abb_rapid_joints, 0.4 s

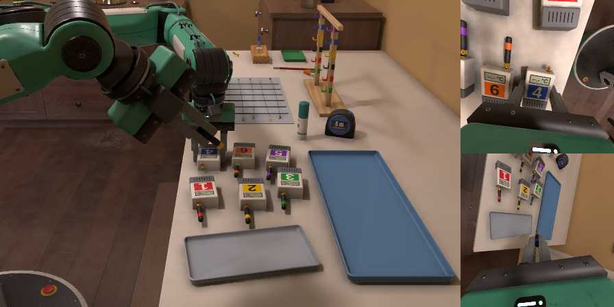R joints 91 -14 -70 57 -89 62 -105, 613 344 235, 8 71 -70, 8 70 71, 8. L joints 106 108 -110 126 83 -90 163, 329 536 18, -1 0 -100, -59 -81 1, 49. Torso joints 512. Camera 1109 35 506, -72 52 -46, 58 81 0
T_ROB_R: MoveAbsJ [90.6,-14.3,-70.4,56.9,-89.3,62.5,-104.9], vmax, fine, tool0;
T_ROB_R: g_MoveTo 8.0;
T_ROB_L: MoveAbsJ [106.4,107.7,-110.2,126.1,83.4,-89.7,163.3], vmax, fine, tool0;
T_ROB_L: g_MoveTo 49.1;
Set_torso [511.9];

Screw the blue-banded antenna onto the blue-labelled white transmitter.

T_ROB_R: MoveAbsJ [90.6,-14.3,-70.3,56.9,-89.2,62.5,-105.0], vmax, fine, tool0;
T_ROB_R: g_MoveTo 0.0;
T_ROB_L: MoveAbsJ [109.2,105.3,-102.3,125.0,90.5,-96.0,160.7], vmax, fine, tool0;
T_ROB_L: g_MoveTo 39.4;
